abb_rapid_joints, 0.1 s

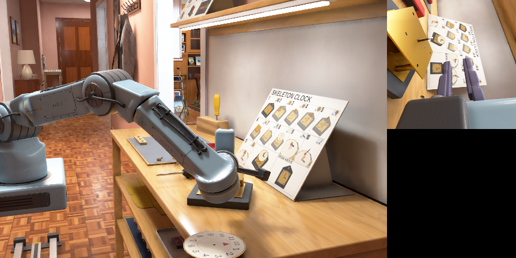R joints 55 70 5 56 -58 -133 11, 570 -375 139, 52 86 -1, 0 1 100, 18. Torso joints 503. Base. Camera 171 -1255 387, 32 93 -19, 94 -33 0
MoveAbsJ [54.7,69.8,4.7,56.3,-58.4,-132.6,10.6], vmax, fine, tool0;
g_MoveTo 17.8;
Set_torso [503.2];
Set_base [0.0,0.0,0.0];

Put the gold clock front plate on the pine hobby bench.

MoveAbsJ [55.0,72.0,3.2,58.3,-58.7,-133.0,6.4], vmax, fine, tool0;
